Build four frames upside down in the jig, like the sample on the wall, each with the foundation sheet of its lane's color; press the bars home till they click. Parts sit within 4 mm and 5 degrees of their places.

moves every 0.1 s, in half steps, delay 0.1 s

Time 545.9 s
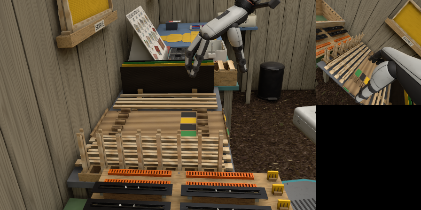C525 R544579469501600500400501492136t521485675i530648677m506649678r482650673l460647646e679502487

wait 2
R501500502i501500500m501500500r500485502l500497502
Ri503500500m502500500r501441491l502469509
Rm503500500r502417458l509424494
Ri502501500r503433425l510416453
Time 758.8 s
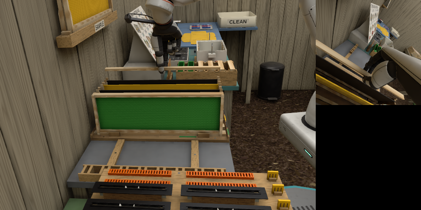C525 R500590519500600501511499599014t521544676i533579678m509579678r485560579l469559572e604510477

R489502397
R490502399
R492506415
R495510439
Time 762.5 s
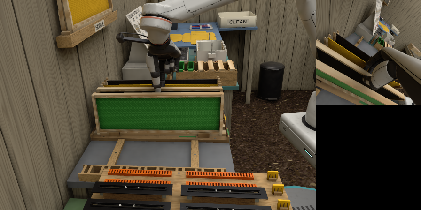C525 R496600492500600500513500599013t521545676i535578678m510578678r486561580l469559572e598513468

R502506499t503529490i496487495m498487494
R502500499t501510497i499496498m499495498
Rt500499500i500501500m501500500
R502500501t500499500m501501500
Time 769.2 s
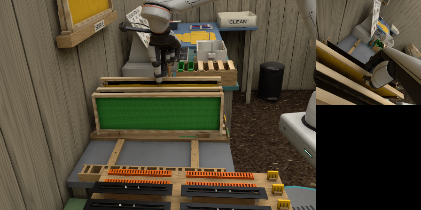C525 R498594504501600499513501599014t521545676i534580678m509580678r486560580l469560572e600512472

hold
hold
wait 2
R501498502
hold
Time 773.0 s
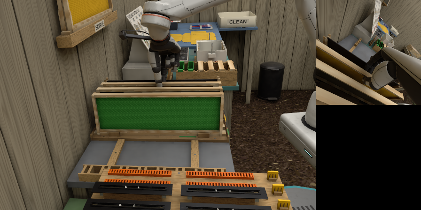C525 R498598504502600501513499599021t520541676i533583678m509583678r486560580l469559572e599513472

R505462519498500501500t501501500r500496506l501498508
R505464540494500502500t501503500r500498508l500499505
R510478570488500503500
R512494594484500502500r500501505l500500502
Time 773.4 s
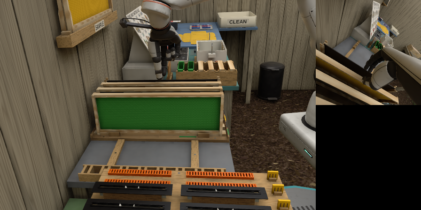C525 R498591510501600498513502599027t521542676i534590678m509590678r486557589l469556580e601511474

R515508604484500502500r500500503l501500502
R513522596487498504500r500500503l501500502
R511550568490498503500l501500502
R507578540494500502500
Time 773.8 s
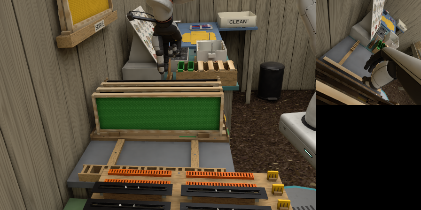C525 R501594530499599486512514598026t521542676i534590678m509590678r486557593l470556582e603511482

R504596513l500499502
R502600501
R503598495
R502592493
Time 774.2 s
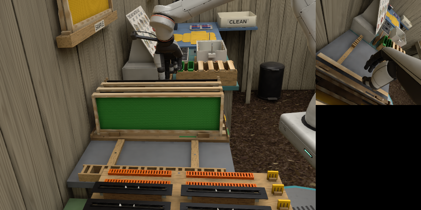C525 R502615533499599484512516598026t521542676i534590678m509590678r486557594l469555585e599513485

R503576495
R501552498
R501526498
R501506498
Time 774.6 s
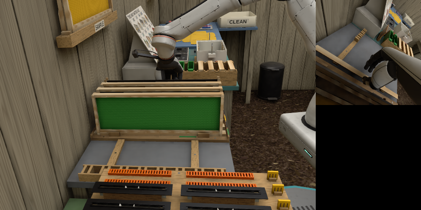C525 R502630532499599484512516598026t521542676i534590678m509590678r486557594l469555585e595516486

hold
hold
R501518496498500501500
R502536491
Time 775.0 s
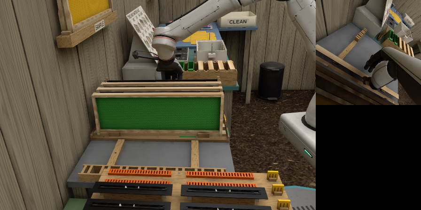C525 R502630532499599485512516598026t521542676i534590678m509590678r486557594l469555585e594517485

R504534499502500499500
R503516510506500500500
R503504512508500500500
R503504510510500499500
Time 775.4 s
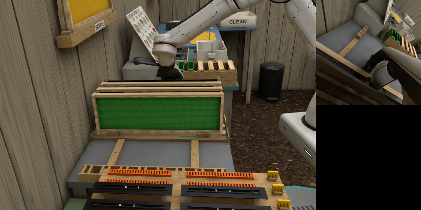C525 R502635533499599486512514598030t521539677i534590678m509590678r486557594l469555585e592518486

R504506507510500499500t501505499
R504506507510500499500t501507499
R504508505510500497500t501508499
R501498504510500499500t500502500
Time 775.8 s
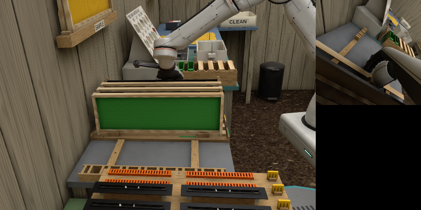C525 R502636534499600492511508599026t522543676i534590678m509590678r486557594l469555585e592518485

R503498503510502499500t500499500
R503498503508500500500t500501500i500498500m500498500
R502500501506500498500t500504500i500496500m500495500
R503498503
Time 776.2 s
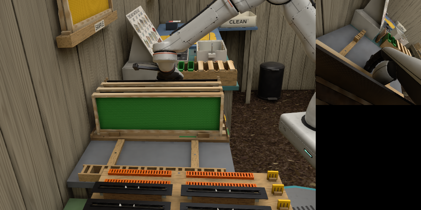C525 R502636536500600499512501599024t522544676i534589678m509589678r486557594l469555585e591519484

Rt500504500i500496500m500495500
Rt500499500i500496500m500495500
R502500499i500496500m499500500
Ri500495500
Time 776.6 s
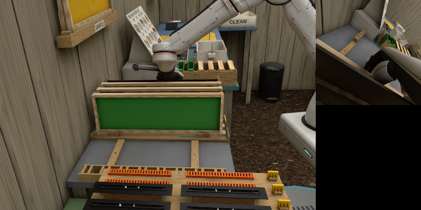C525 R502636536501600499512500599017t522546677i534584678m509584678r486557594l469555585e590519484

Rt500502500i500501500m500498500
Rt500509498i499498499m500494498r500500498l501500498
Rt501516496i499495498m500491497r500500496l501501496
Rt502519494i498491497m499491496r500500496
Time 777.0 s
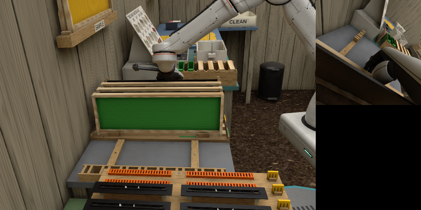C525 R502636536501600499512501599015t521547677i534583678m509583678r486557593l470555583e590519484

R502494499r500500496l501501496
R502470499m499490496r500500496l501501497
R502442499498500501500i499491497m500490496r500500496l501501497
R500412500r500501496l500501497
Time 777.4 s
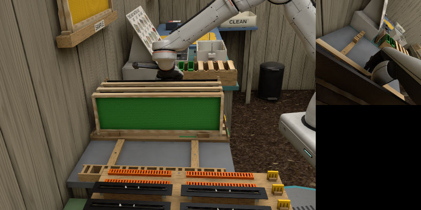C525 R502633536501600499512501599014t522548676i533583678m508582678r486557587l470557578e591519484

R502396499t501518495r500501496l500501497
R501388498
R501390496r499501496l500501497
R498388494
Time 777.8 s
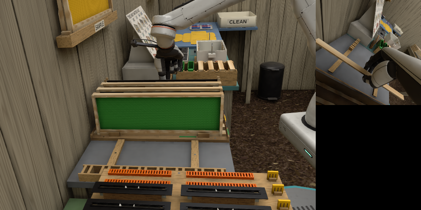C525 R502611535500600499512501599014t522548676i534583678m509582678r486558583l470558575e598514483

R499394484
R497422453r500502498l500501499
R491450424
R490482420
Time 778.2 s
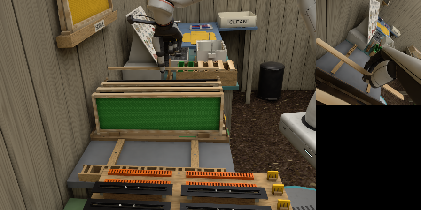C525 R501592529500600499512501599014t522548676i534583678m509582678r486560580l469560572e603511480

R491502434
R497518459
R499522482
R501514496
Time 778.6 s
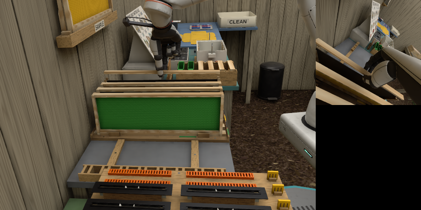C525 R499593517501600499512501599014t522548676i534583678m509582678r486560579l469560572e602511476

R502504499
hold
hold
R502504499
R502508499502498499500
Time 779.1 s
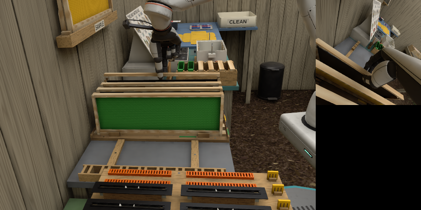C525 R499594516501600499512501599014t522548676i534583678m509582678r486560579l469560572e602511476

R504512499502496499500
R502514499
R502514499
R502514499
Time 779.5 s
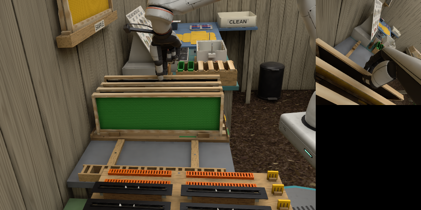C525 R499598516501600500510500599014t522548676i534583678m509582678r486560579l469560572e601511476

hold
hold
R502500499
hold
hold
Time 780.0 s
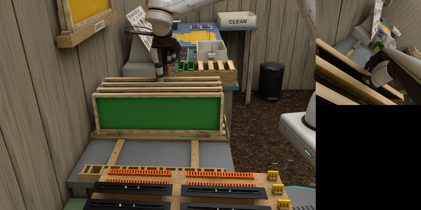C525 R499599516501600500510500599014t522548676i534583678m509582678r486560579l469560572e601511476

hold
R501500502502500499500t502527490i498487495m499486493r499501500
R501502502501500498500t503535486i497483493m498482491
R500504500501500498500
R501506502t504536486i496483494m499481491
R502510501
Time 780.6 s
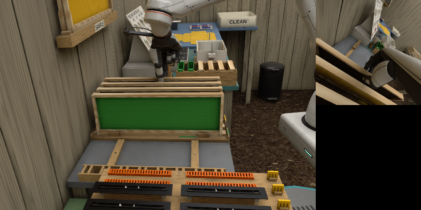C525 R499599516502600500510499599013t521548676i534582677m508582678r485561580l469560572e600512476

R502514501
R502516499
R502518499
R502518499
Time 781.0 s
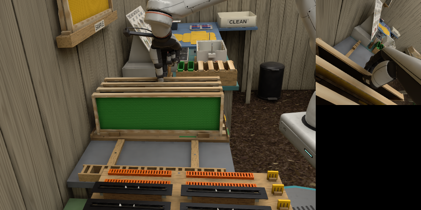C525 R499599516502600501510499599013t521548676i533582678m510582678r485561580l469560572e600512476

hold
hold
R502508501t502519494i499492497m499491496
R502502501t500501500i500499500m500499500
R500502500t500499500i500501500m500501500
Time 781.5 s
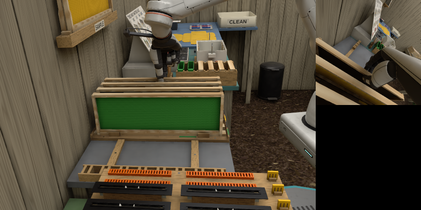C525 R499600516502600501510499599013t521548677i533582678m510582678r485561580l469560572e600512476

R502500499t500499500i500502500m500502500
R502496499t500499500i500502500m500502500
R502486501t500498500i500503500m500502500
R502474501t500496500i500505500m500506500r500499502l501497503
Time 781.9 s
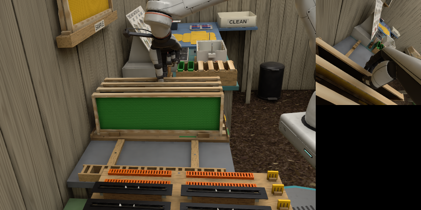C525 R499600516503600501510499599018t521545677i533584678m510584678r485561580l469560572e600512476

R506462500t500499500i500502500m500504500l501497504
R517448495t500495500i501507500m500508500r500497508l501496505
R535440490t501490500i501511500m499511500r500499506l501499507
R560434483t501485500i501516500m499515500r500499504l501499506
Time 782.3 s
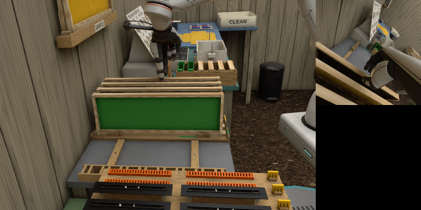C525 R501592516502600501510499599027t521542677i533589678m510590678r486559584l469556576e603511475

R577432478t500488500i500513500m500513500r500500503l501500505
R585430476r500500503
R583434476r500500503l500500502
R569448480r500500503
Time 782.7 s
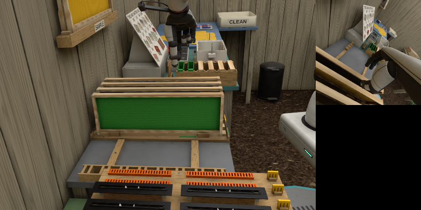C525 R515578512501600501510499599059t521527677i534606678m509607678r486558590l470555583e619504474

R548464486
R525482493r500499502
hold
hold
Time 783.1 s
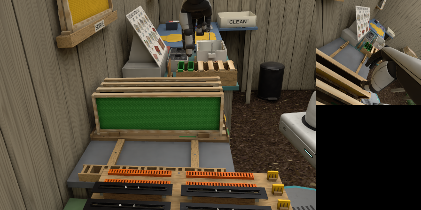C525 R526569508501600501510499599060t521526677i534607678m509608678r486558593l469555584e630502473

hold
hold
hold
hold
